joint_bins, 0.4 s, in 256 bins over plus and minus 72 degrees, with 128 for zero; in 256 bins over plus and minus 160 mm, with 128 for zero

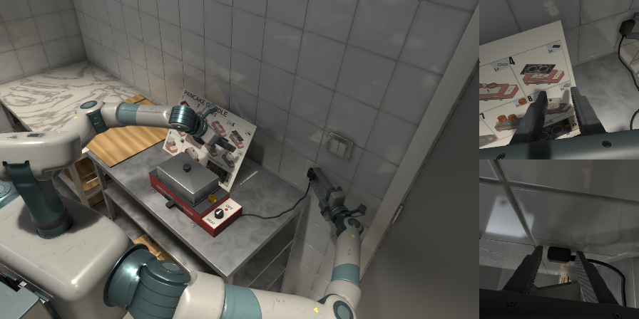R joints 46 56 -48 72 -16 34 -7, 805 -394 125, 74 67 1, 0 1 -100, 56. L joints 89 20 -78 103 -125 75 56, 718 -58 206, 62 -34 -71, -48 -88 0, 41. Torso joints 711. Base. Camera -170 -507 981, 70 31 -65, 45 -89 5

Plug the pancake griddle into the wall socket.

115 138 136 141 135 127 124 111 128 128 128 128 128 128 128 81 128 128 128 128
